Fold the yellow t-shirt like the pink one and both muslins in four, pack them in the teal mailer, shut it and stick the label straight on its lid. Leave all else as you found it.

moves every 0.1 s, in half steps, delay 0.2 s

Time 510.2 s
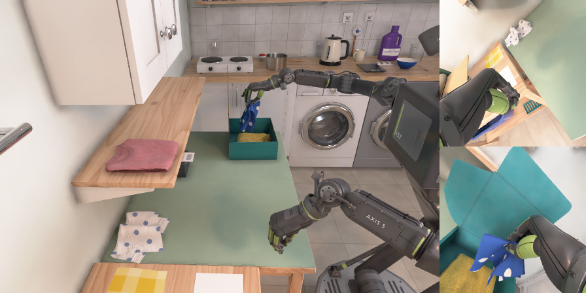C530 R532635590459591502409459502000t516539625i522551626m502548625r488547622l472585610e649610588 L539655395499600500599501487000t514460623i522451625m504451625r487449621l472447609e618613337

hold
hold
hold
hold
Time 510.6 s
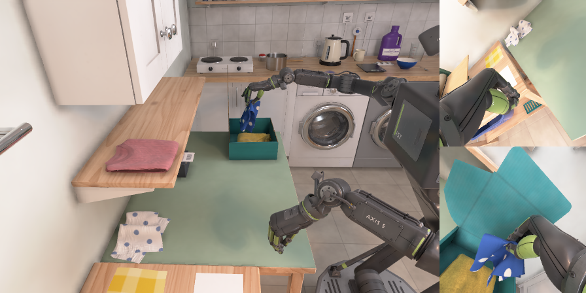C530 R532635590459591502409459502000t516539625i522551626m502548625r488547622l472585610e649610588 L539655395499600500599501487000t514460623i522451625m504451625r487449621l472447609e618613337

hold
hold
hold
hold
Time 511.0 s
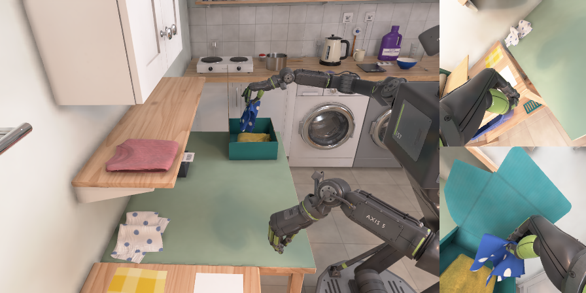C530 R532635590459591502409459502000t516539625i522551626m502548625r488547622l472585610e649610588 L539655395499600500599501487000t514460623i522451625m504451625r487449621l472447609e618613337

R521496494499500490500
R537494490499498482500
R545490490498498478500
R545492490498500478500
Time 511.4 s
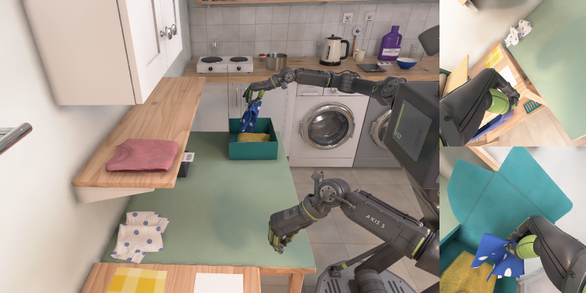C530 R535635589464593502407464502000t516539625i522551626m502548625r488547622l472585610e650610588 L539655395499600500599501487000t514460623i522451625m504451625r487449621l472447609e618613337

R543498490498500478500
R541504491498500478500
R542508493500500477500
R542514493500500477500
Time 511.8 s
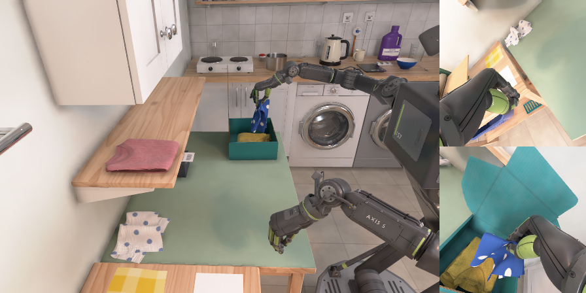C530 R544635588479598500402479502000t516539625i522551626m502548625r488547622l472585610e653606589 L539655395499600500599501487000t514460623i522451625m504451625r487449621l472447609e618613337

R536522494499500480500
R528528497498500484500
R518536497499500488500
R512540499500500492500
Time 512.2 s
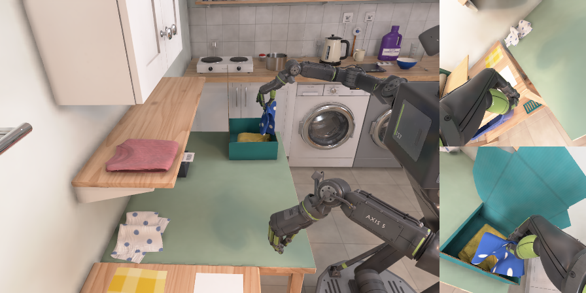C530 R553640587495600500400495502000t516539625i522552626m502548625r488547622l472585610e655604590 L539655395499600500599501487000t514460623i522451625m504451625r487449621l472447609e618613337

R506526498
hold
R501496498
hold
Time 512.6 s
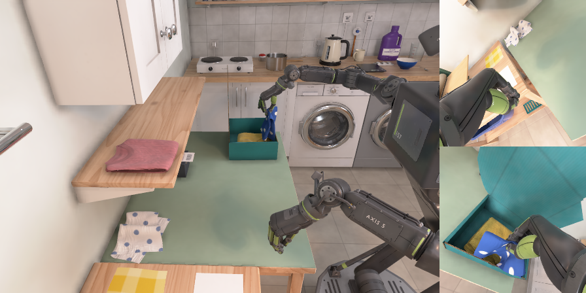C530 R555646587500600499400500502000t516539625i522552626m502548625r488547622l472585610e655604590 L539655395499600500599501487000t514460623i522451625m504451625r487449621l472447609e618613337

hold
hold
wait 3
R496510499502500499500
R485522500
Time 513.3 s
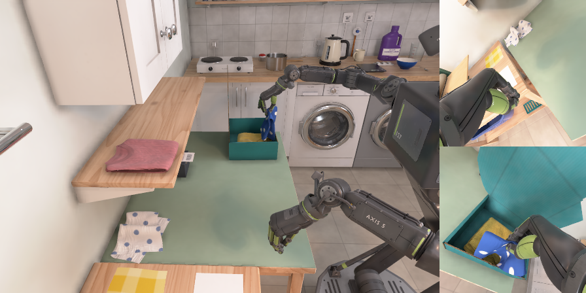C530 R555646587500600499400500502000t516539625i522552626m502548625r488547622l472585610e655605590 L539655395499600500599501487000t514460623i522451625m504451625r487449621l472447609e618613337

R477524500
R473518499
R471516500
R471516500
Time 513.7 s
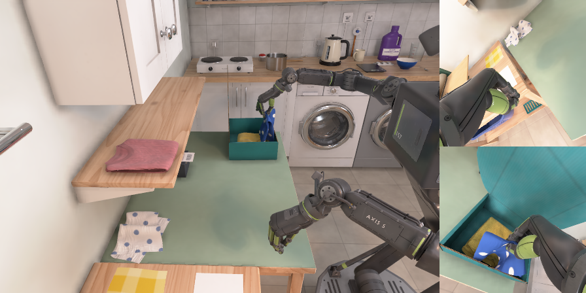C530 R552650587500600500400500502000t516539625i522552626m502548625r488547622l472585610e652608589 L539655395499600500599501487000t514460623i522451625m504451625r487449621l472447609e618613337

R473516499
R475518500
R475520500
R473520501
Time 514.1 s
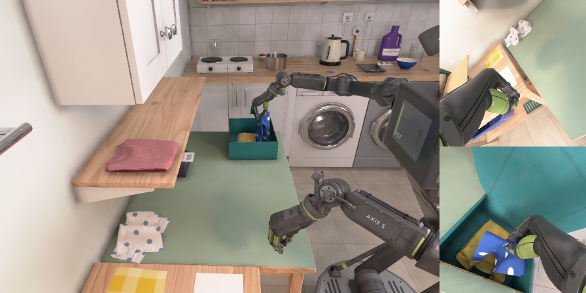C530 R545654587500600500400500502000t516539625i522552626m502548625r488547622l472585610e645613586 L539655395499600500599501487000t514460623i522451625m504451625r487449621l472447609e618613337

R473520499
R475520499
R479522499
R481526499500500500500
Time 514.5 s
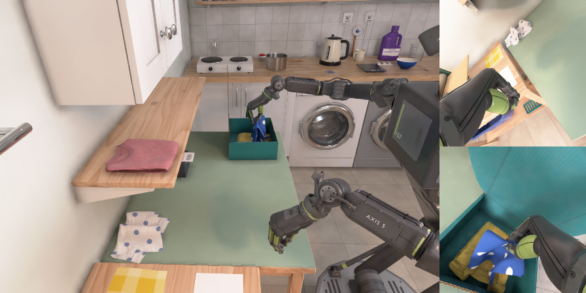C530 R539659587500600500400500502000t516539625i522552626m502548625r488547622l472585610e638617583 L539655395499600500599501487000t514460623i522451625m504451625r487449621l472447609e618613337

R483528498e476508488
R484528500
R484526500
R483528498
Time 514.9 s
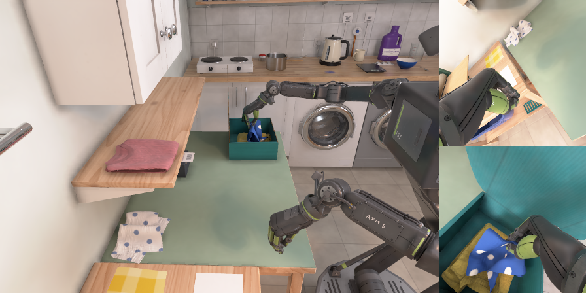C530 R534665587501600500400501502000t516539625i522552626m502548625r488547622l472585610e633620580 L539655395499600500599501487000t514460623i522451625m504451625r487449621l472447609e618613337

R485528500
R487530499
R489532499
R491528498
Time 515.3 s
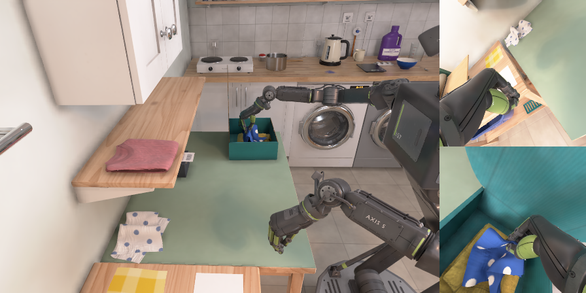C530 R530672588500600500400500502000t516539625i522552626m502548625r488547622l472585610e629622577 L539655395499600500599501487000t514460623i522451625m504451625r487449621l472447609e618613337

R496516499
R500504500
Li500499500
hold
